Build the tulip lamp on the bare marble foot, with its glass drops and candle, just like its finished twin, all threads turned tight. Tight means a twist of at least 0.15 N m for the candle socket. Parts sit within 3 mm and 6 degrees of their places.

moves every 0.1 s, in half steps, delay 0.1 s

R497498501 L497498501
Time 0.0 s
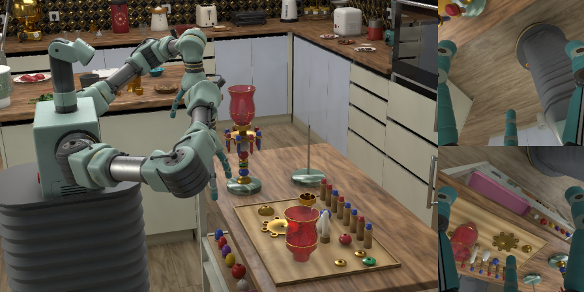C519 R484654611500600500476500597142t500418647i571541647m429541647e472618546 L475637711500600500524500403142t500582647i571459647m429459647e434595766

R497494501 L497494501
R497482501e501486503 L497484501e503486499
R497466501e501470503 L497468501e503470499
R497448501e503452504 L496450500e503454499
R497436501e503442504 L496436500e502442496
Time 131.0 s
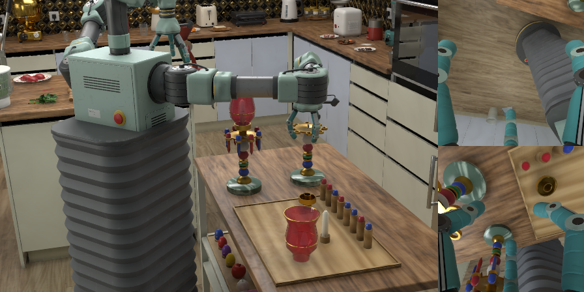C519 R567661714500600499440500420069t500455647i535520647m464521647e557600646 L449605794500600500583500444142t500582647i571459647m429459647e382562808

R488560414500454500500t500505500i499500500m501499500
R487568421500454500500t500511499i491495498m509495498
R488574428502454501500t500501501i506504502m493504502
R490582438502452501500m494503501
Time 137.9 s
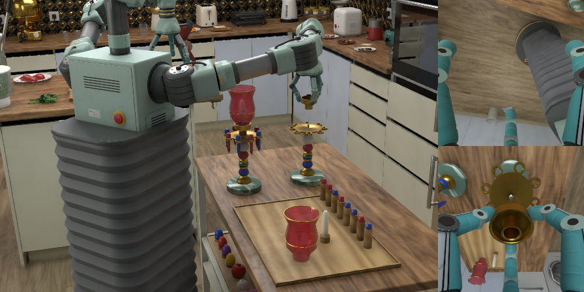C519 R573638751500600500594500467051t500468646i529517646m470517646e555584682 L449605794500600500583500444142t500582647i571459647m429459647e382562808

hold
hold
hold
hold
hold
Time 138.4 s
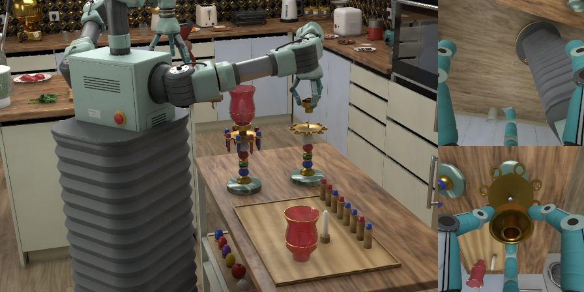C519 R574641751500600500594500467051t500468646i529517646m470517646e556585682 L449605794500600500583500444142t500582647i571459647m429459647e382562808

hold
hold
R495496497
R495496497500498500500
hold
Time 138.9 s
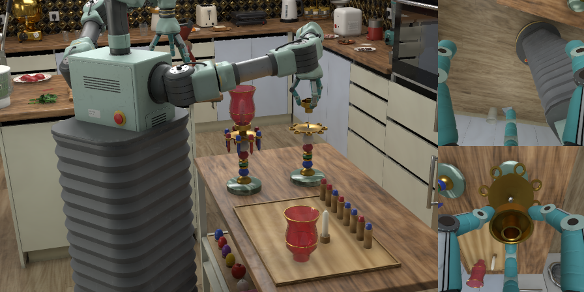C519 R573641751500600500594500467051t500468646i529517646m470517646e556585682 L449605794500600500583500444142t500582647i571459647m429459647e382562808

hold
hold
R496508500
R495522502498500499500
R495538502
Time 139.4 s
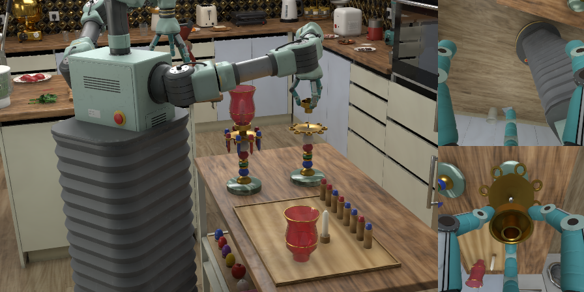C519 R573642751500600500595500468051t500468646i529517646m470517646e556585682 L449605794500600500583500444142t500582647i571459647m429459647e382562808

R495542502
R497540501
R496534498
R496520498
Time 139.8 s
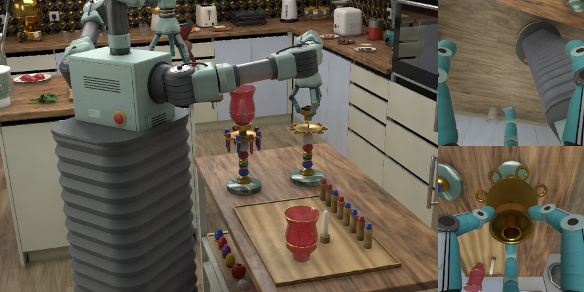C519 R573649752500600499595500468051t500468646i529517646m470517646e556589683 L449605794500600500583500444142t500582647i571459647m429459647e382562808

hold
hold
hold
R496498498
hold
